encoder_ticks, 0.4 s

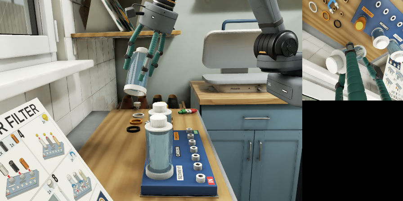R joints -32 9 20 90 -36 63 120, 635 190 1111, 37 -12 -92, -89 23 -39, 76. Torso joints 793. Base. Camera 540 948 1207, 8 -97 -24, -100 -7 -3
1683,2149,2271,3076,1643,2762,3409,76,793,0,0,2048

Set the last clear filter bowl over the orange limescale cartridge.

1585,2133,2200,3321,1351,2738,3430,64,793,0,0,2048
